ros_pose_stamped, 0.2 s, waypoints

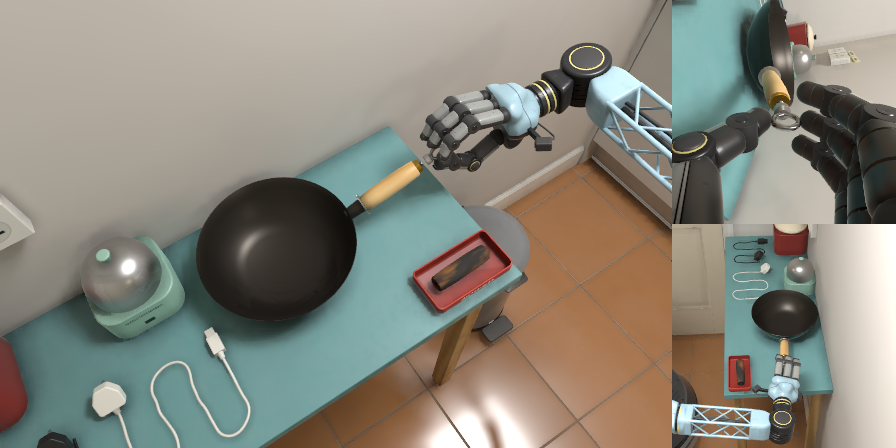R 763 96 131, -38 91 -16, 15 24 96, 27, tips 0 -24 175, 30 20 177, 0 26 178, -30 20 177. Base. Camera 189 244 894, 50 5 -86, -3 -100 -7
pose: {position: {x: 0.7631, y: 0.0961, z: 0.1306}, orientation: {x: 0.064, y: -0.760, z: -0.615, w: 0.201}}
gripper: {position: 0.0272}
thumb: {thumb_x: 0.0000, thumb_y: -0.0245, thumb_z: 0.1750}
index: {index_x: 0.0303, index_y: 0.0202, index_z: 0.1769}
middle: {middle_x: 0.0000, middle_y: 0.0260, middle_z: 0.1780}
ring: {ring_x: -0.0303, ring_y: 0.0200, ring_z: 0.1767}
base: {forward: 0.0000, left: 0.0000, turn_left: 0.000}

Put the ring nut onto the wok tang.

pose: {position: {x: 0.7615, y: 0.0987, z: 0.1304}, orientation: {x: 0.064, y: -0.760, z: -0.615, w: 0.201}}
gripper: {position: 0.0124}
thumb: {thumb_x: 0.0000, thumb_y: -0.0201, thumb_z: 0.1733}
index: {index_x: 0.0303, index_y: 0.0208, index_z: 0.1768}
middle: {middle_x: 0.0000, middle_y: 0.0182, middle_z: 0.1760}
ring: {ring_x: -0.0303, ring_y: 0.0199, ring_z: 0.1767}
